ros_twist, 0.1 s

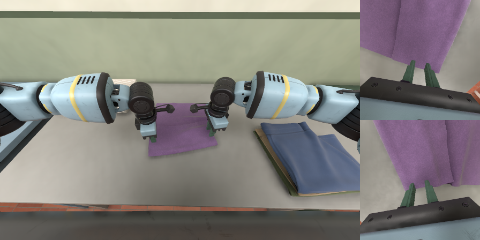R 504 -134 44, 0 0 -100, 99 17 0, 25. L 472 112 48, 1 1 -100, -98 -17 -1, 25. Base. Head 0 50. Camera 200 0 481, 64 0 -77, 0 -100 0

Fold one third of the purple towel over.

right_twist: {linear: {x: -0.052, y: 0.004, z: -0.060}, angular: {x: 0.00, y: -0.02, z: -0.03}}
right_gripper: {position: 0.024}
left_twist: {linear: {x: -0.080, y: 0.000, z: -0.058}, angular: {x: 0.00, y: -0.02, z: 0.01}}
left_gripper: {position: 0.025}
cmd_vel: {linear: {x: 0.000, y: 0.000}, angular: {z: 0.00}}
head: {pan: 0.00, tilt: 0.00}
